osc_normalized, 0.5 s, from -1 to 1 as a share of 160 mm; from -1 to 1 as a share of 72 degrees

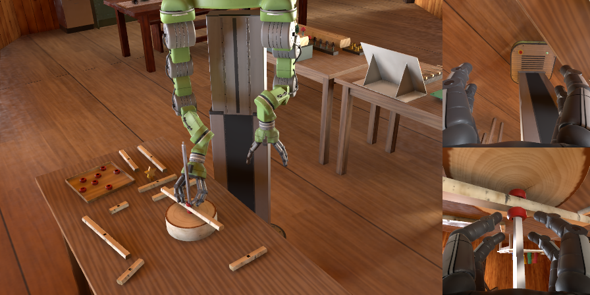R 474 -104 119, 63 -13 -77, 21 98 0, 46, tips 18 -28 146, 18 34 146, -18 27 146, -18 -27 146. L 251 173 186, 0 0 -100, 0 -100 0, 126, tips 18 74 147, 18 -74 147, -18 -74 147, -18 74 147. Base. Camera 1833 368 1131, -85 -21 -48, -20 98 -6

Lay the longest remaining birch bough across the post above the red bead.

[-0.431, 0.017, 0.204, 0.000, 0.005, 0.007, 0.37, 0.000, 0.000, 0.000, 0.000, -0.044, 0.000, 0.000, 0.000, 0.000, 0.000, 0.000, 0.000, 0.000, 0.000, 0.000, 0.000, 0.000, 0.000, -1.00, 0.000, 0.000, 0.000, 0.000, 0.000, 0.000, 0.000, 0.000, 0.000, 0.000, 0.000, 0.000, 0.000, 0.000, 0.000]
